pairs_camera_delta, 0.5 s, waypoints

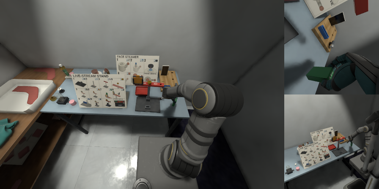R 260 43 742, 42 69 59, 37 -73 58, 31, tips 13 17 104, 19 61 105, 6 60 105. Base. Head 2 52. Camera 1543, 0 -62 -78

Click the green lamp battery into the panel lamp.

position x=-53 y=-153 z=-80 rotation rx=+0.1 ry=-22.8 rz=-30.0 grip=-14 thumb thumb_x=+1 thumb_y=+14 thumb_z=-3 index index_x=+0 index_y=-6 index_z=-1 middle middle_x=+0 middle_y=-7 middle_z=-2 | base forward=+0 left=+0 turn_left=+0.0 | head pan=-0.1 tilt=-0.2
